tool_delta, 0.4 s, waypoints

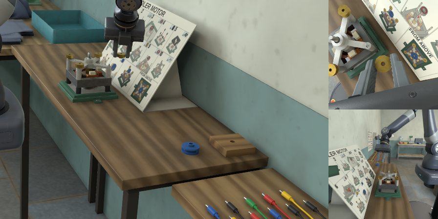R -80 460 1570, -6 86 50, 99 0 13, 26. Camera 1442, 4 37 93, 99 -10 0

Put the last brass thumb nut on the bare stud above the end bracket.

R531468545504501494475
